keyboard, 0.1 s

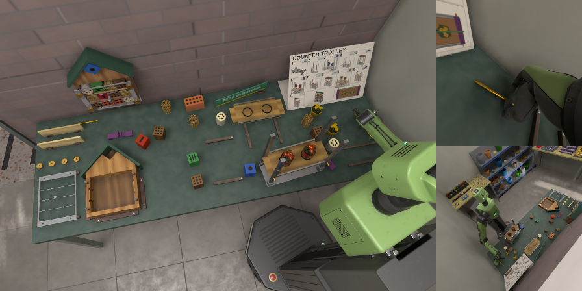R 751 1367 675, 2 100 1, 91 -3 41, 8, tips 17 30 106, 18 64 107, 6 43 74, -10 40 66. Base. Camera 1381, -1 92 38, 100 1 0

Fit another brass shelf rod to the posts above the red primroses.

> f6
